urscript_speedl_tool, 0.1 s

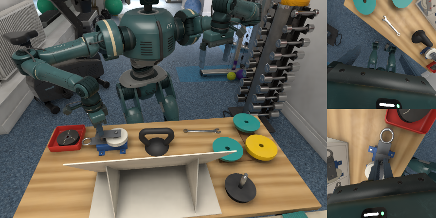R -253 565 550, 1 100 -1, -55 1 84, 12. L 202 343 721, 0 100 0, -87 0 -49, 110. Base. Camera 655, 0 63 77, 100 0 0

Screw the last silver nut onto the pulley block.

speedl(in_tool([-0.004, 0.002, 0.000, -0.01, 0.00, 0.64]), a=5) # right
rq_move(194) # right
speedl(in_tool([0.000, 0.000, 0.000, 0.00, 0.00, 0.00]), a=5) # left
rq_move(0) # left
set_base([0.000, 0.000, 0.00])
